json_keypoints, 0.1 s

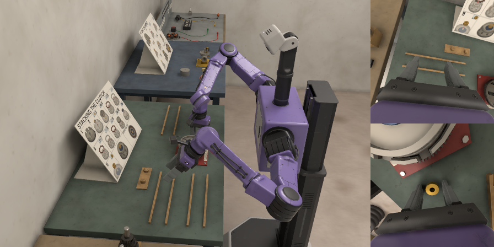R 392 -115 13, 0 0 -100, 96 -28 0, 48. L 481 337 155, 64 -1 -77, 0 -100 0, 64. Base. Camera 332 1481 1065, 7 -85 -52, -100 -8 1
{"right": {"points": [392.7, -115.5, 133.1, 359.4, -105.6, 13.3, 425.0, -124.9, 13.0]}, "left": {"points": [404.1, 337.9, 247.3, 480.8, 294.9, 155.4, 481.2, 379.2, 155.0]}, "base": [0.0, 0.0, 0.000]}

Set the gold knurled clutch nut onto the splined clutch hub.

{"right": {"points": [392.8, -115.5, 133.3, 372.9, -109.5, 13.3, 411.7, -120.9, 13.2]}, "left": {"points": [404.2, 337.8, 247.3, 480.9, 294.8, 155.4, 481.3, 379.2, 155.0]}}
